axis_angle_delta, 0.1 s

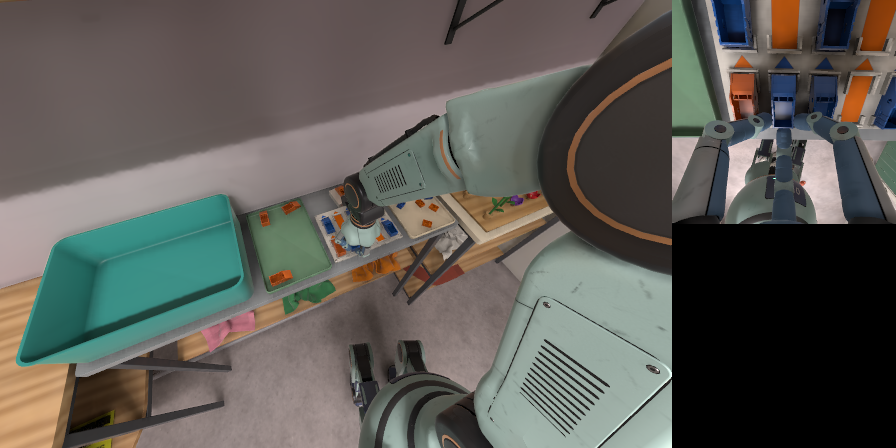R 345 129 31, 3 0 -100, -16 -99 -1, 17, tips 0 -23 147, 18 11 146, -4 2 146. Camera 50 206 592, 56 -3 -83, -6 -100 0

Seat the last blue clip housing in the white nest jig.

position: 0.0 0.0 0.0; gripper: 3.4; thumb: 0.0 -0.7 0.0; index: 0.7 0.3 0.0; middle: -1.4 0.9 0.0
